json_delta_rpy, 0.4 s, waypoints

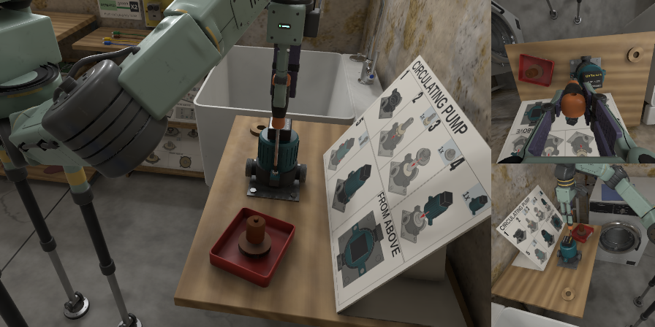R 622 190 241, 0 0 -100, -18 98 0, 31. Base. Camera 790 -364 511, -31 74 -60, 92 40 2

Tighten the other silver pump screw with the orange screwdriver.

{"arm": {"position": {"x": 1.4, "y": 0.8, "z": -5.5}, "rotation": {"roll": -0.1, "pitch": -0.2, "yaw": -35.1}, "grip": 0.18}}
